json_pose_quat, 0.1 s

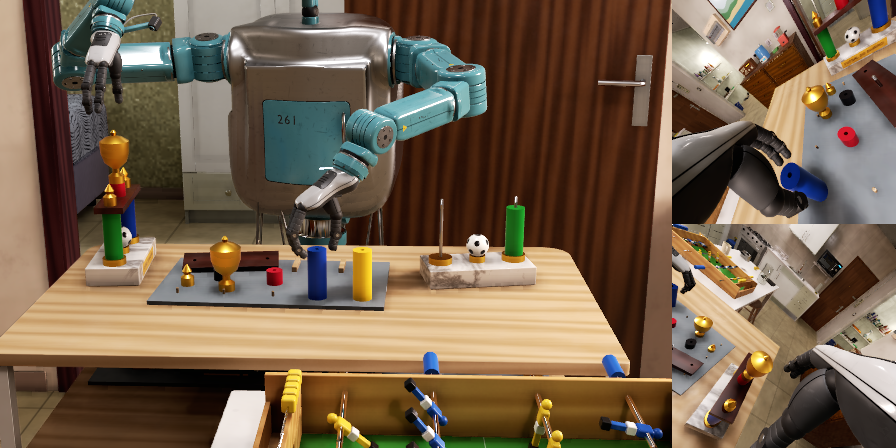R 462 -329 317, 0 0 -100, 100 0 0, 96, tips 15 -12 123, 21 106 124, 4 106 125. L 654 129 103, 0 0 -100, -67 74 0, 49, tips 15 -15 125, 24 -79 125, 6 -79 126. Base. Camera 2275 473 617, -94 -18 -27, -19 98 -1
{"right": {"position": [0.462, -0.329, 0.317], "rotation": [0.000, 0.707, 0.707, 0.000], "gripper": 0.096, "thumb": [0.015, -0.012, 0.123], "index": [0.021, 0.106, 0.124], "middle": [0.004, 0.106, 0.125]}, "left": {"position": [0.654, 0.129, 0.103], "rotation": [0.001, 0.361, -0.932, -0.001], "gripper": 0.049, "thumb": [0.015, -0.015, 0.125], "index": [0.024, -0.079, 0.125], "middle": [0.006, -0.079, 0.126]}, "base": [0.000, 0.000, 0.000]}

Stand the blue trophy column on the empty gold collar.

{"left": {"position": [0.654, 0.129, 0.076]}}
